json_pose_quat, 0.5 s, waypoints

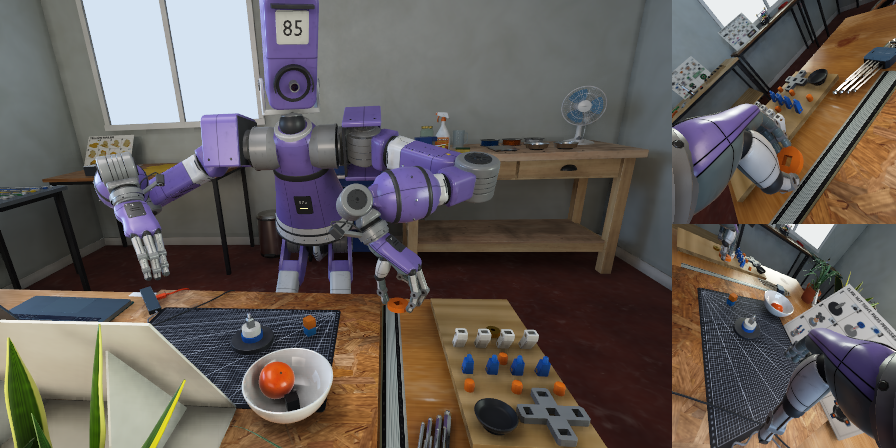R 416 -258 171, 0 -1 -100, 70 71 -1, 96, tips 15 -12 123, 21 106 124, 4 106 125, -13 107 122. L 429 266 93, 0 0 -100, -40 -92 0, 38, tips 15 -19 124, 24 -72 126, 6 -71 125, -10 -42 57. Base. Camera 1081 223 479, -94 -11 -32, -11 99 -4
{"right": {"position": [0.416, -0.258, 0.171], "rotation": [0.001, 0.380, 0.925, -0.004], "gripper": 0.096, "thumb": [0.015, -0.012, 0.123], "index": [0.021, 0.106, 0.124], "middle": [0.004, 0.106, 0.125], "ring": [-0.013, 0.107, 0.122]}, "left": {"position": [0.429, 0.266, 0.093], "rotation": [0.001, -0.979, 0.204, -0.001], "gripper": 0.038, "thumb": [0.015, -0.019, 0.124], "index": [0.024, -0.072, 0.126], "middle": [0.006, -0.071, 0.125], "ring": [-0.010, -0.042, 0.057]}, "base": [0.000, 0.000, 0.000]}

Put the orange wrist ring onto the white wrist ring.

{"right": {"rotation": [0.001, 0.380, 0.925, 0.002]}, "left": {"position": [0.446, 0.146, 0.109], "rotation": [0.000, -0.988, 0.157, 0.000], "gripper": 0.023, "thumb": [0.016, -0.031, 0.122], "index": [0.023, -0.066, 0.124], "middle": [0.006, -0.067, 0.123]}}
